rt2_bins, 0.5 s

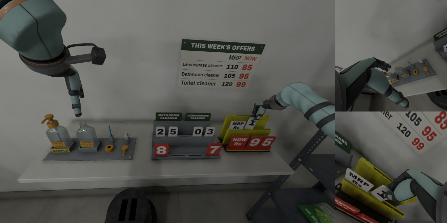R 400 -676 164, 2 10 -99, 86 -51 -3, 1, tips 13 31 105, 18 43 106, 3 45 105. L 498 9 338, 0 0 -100, -100 0 0, 81, tips 13 10 103, 18 -89 104, 3 -90 105. Base. Camera 142 -45 505, 74 -42 -53, -46 -88 6

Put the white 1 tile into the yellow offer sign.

0 128 128 121 120 132 128 255 128 128 128 128 128 128 128 128 128 128 128 128 128 128 128 0 128 128 128 128 128 128 128 128 128 128 128 128
